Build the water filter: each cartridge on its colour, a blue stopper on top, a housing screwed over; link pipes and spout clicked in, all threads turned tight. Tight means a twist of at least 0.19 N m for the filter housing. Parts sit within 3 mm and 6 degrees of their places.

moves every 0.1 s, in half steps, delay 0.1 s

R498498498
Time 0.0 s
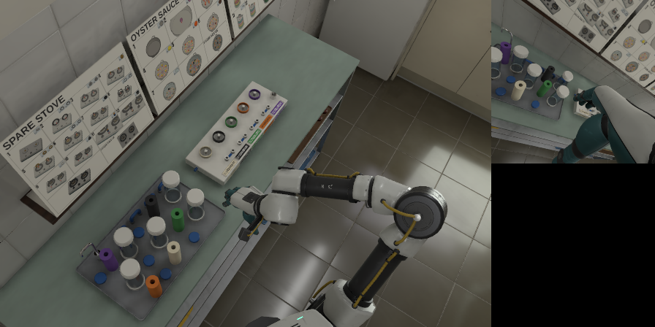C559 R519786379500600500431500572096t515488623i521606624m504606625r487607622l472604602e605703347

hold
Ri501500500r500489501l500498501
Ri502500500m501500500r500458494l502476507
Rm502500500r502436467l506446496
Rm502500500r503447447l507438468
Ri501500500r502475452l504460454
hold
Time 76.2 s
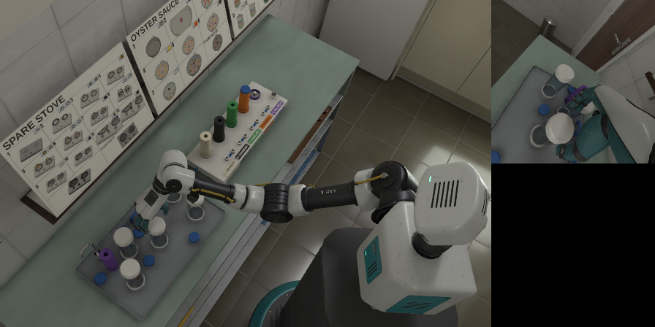C559 R455824390500600500430500429067t515506625i524587625m507587625r490540566l478539559e546789390

R502530498
R502538498
R502530498500500500500
R502522498
R504516497
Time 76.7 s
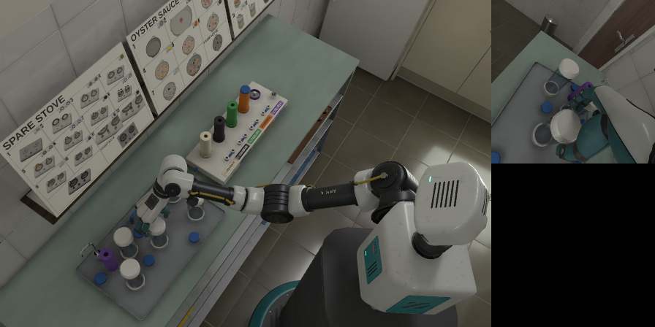C559 R455831390500600500430500429067t515506625i524587625m507587625r490540566l478539559e546790390

hold
R504502497
hold
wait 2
Rt500511500i500487500m500488500
hold
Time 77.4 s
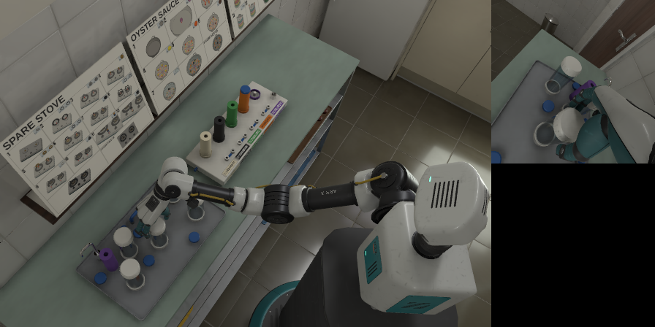C559 R455833390500600500430500429067t515506625i524587625m507587625r490540566l478539559e547790390

Rt499511500i499488500m500488500
Rt499500500i499500500m500500499
Rt500509499i499498500m500497499r500500499l501501499
Rt501517498i499494499m499494498r500500497l501500497
Rt502522497i499490499m499490498
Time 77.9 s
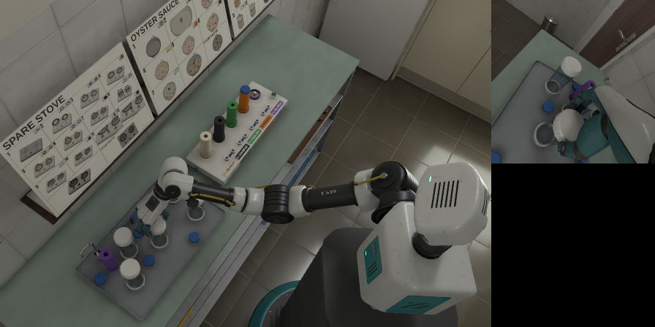C559 R455833390500600500430500429053t515511625i524579626m507580625r490540566l478539559e547790390

Rt502520497r500500497l501500497
R502488500t502521496i499488498m500488497r500500497l501501497
R505474505
R509452515t501521497r500500497l500500498
R515428526r500501497l500500498
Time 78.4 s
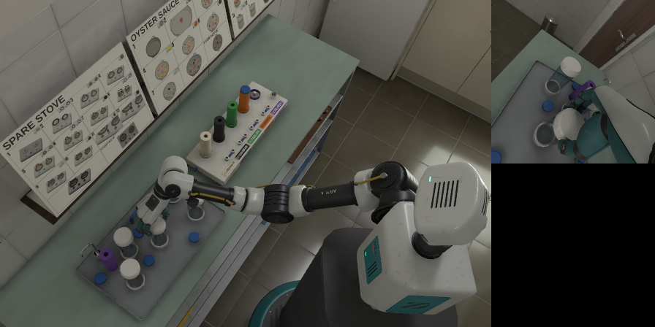C559 R455832390500600500430500429051t516513624i524578625m506579625r490540561l479540555e547790391

R520408535
R524398543
R524398547r500501498l500501498
R525398551
R528404554500498498500
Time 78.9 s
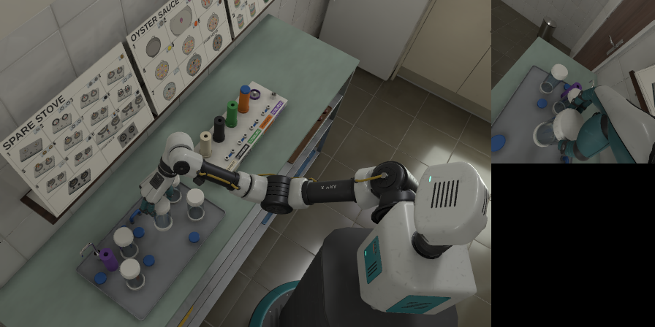C559 R460811400500600500430500429051t515512624i524578625m506578625r490541558l479540552e547788398

R531408562r499501499l500501499
R534422571500498500500
R540440580500496500500
R547458587
R556468590500496500500
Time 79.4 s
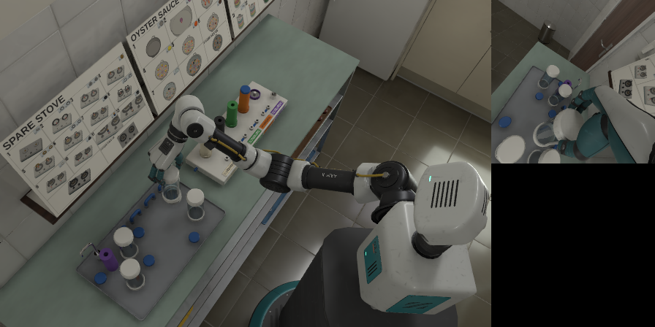C559 R467792416500600500431500427051t515512624i524578625m506578625r490542556l478541551e547781413

R562478587
R565482582500498500500
R558486567500498498500
R542490546
R522492525500498500500
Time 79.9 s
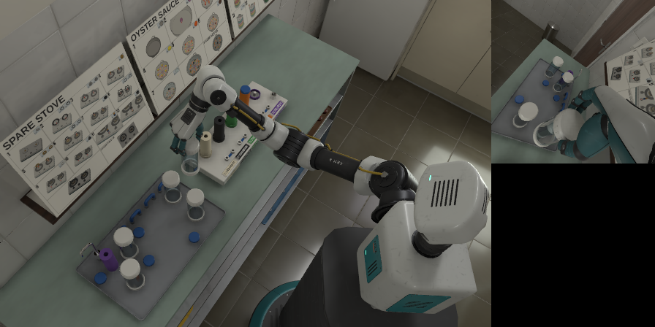C559 R481787438500600501433500426051t515512624i524578625m506578625r490542556l478541551e559778432

R510494509t500522496m500490498r500501499
hold
hold
hold
hold
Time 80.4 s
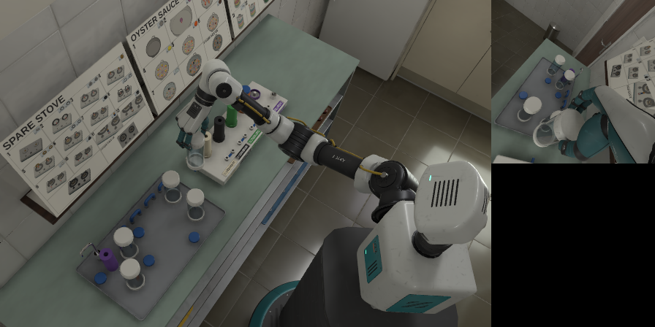C559 R484786441500600500433500425051t514513624i524578625m506579625r490543556l478541551e562777436

B500496498
B500489494
B499481489
B498473484
R503498506498500500500 B498466480
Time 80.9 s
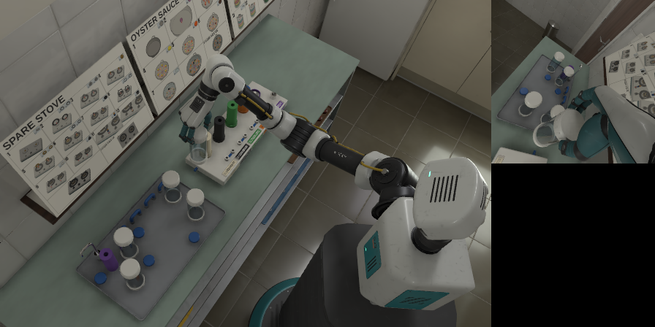C559 R486786449500600501432501427051t514513624i524578625m506579625r490543556l478541551e564777440

B498460476
B498456473
B498453472
B497452472
R503494491 B497450471
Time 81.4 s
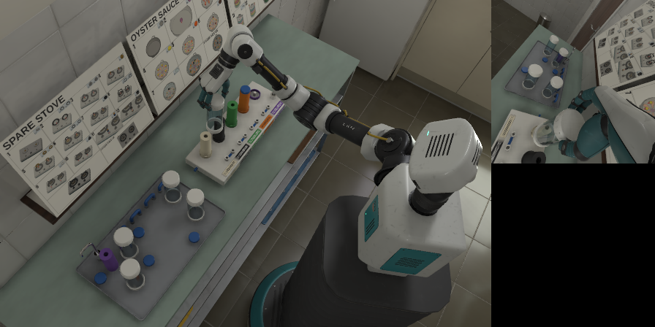C559 R500786482500600500426500433051t514513624i524578625m506579625r490543556l478541551e575776465

Rt502521497 B497452471
B498454473
B498459475
B498463478
B498470482
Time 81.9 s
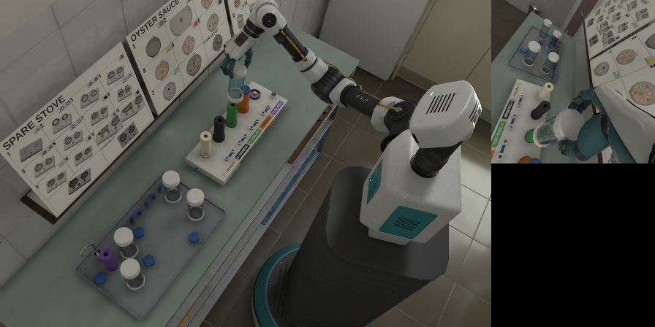C559 R517786516500600500419500441051t515513624i524578625m506579625r490543556l478541551e591777492

B499477487
B499485491
B500492495
hold
hold
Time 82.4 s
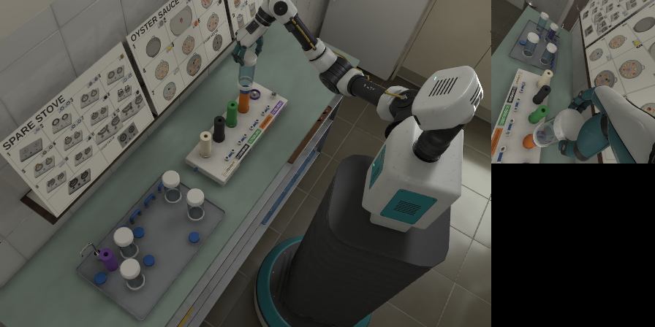C559 R525786528500600500417500444051t515513624i524578625m506579625r490543556l478541551e598777503

hold
hold
hold
R509506505
R510516509
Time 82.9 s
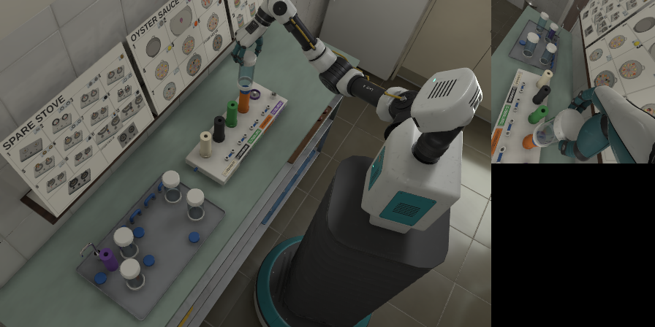C559 R525786528500600500417500444051t515513624i524578625m506579625r490543556l478541551e599777503

R509524507
R504524501
R502526498t503522497m501489498
R501530496
R503538495
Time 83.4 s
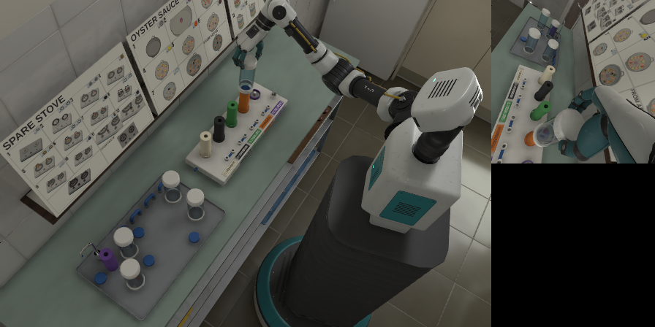C559 R526793530500600500417500444051t515512624i524578625m506579625r490543556l478541551e601779504

R504546497
R502552498
R502554498
R501554496
R501552496
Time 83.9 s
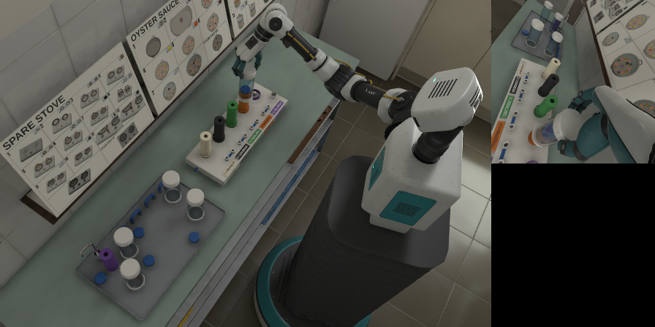C559 R526806530500600500417500444051t516512624i524578625m507578626r490543556l478541551e604784502

R501548496
R501544496
R502536498
R502528498
R502518498
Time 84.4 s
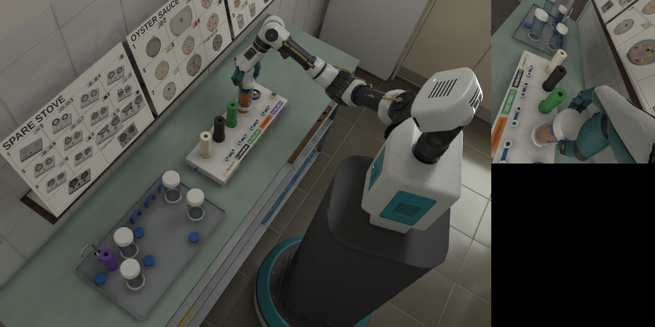C559 R526818530500600500417500444051t516512624i524578625m507578626r490543556l478541551e606788499

R501512496
R502508498
R502504498
hold
Rt500520497i498487498
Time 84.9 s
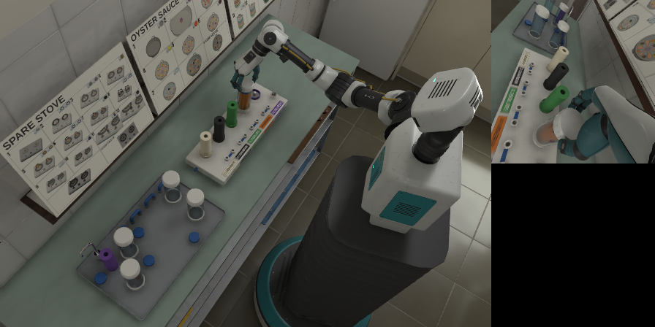C559 R525822529500600500417500444051t516513624i524579625m507579626r490543556l478541551e606789498

hold
hold
R504496501500540500500
R504496499502580500500
R504496499502602500500
R504496499500604500500
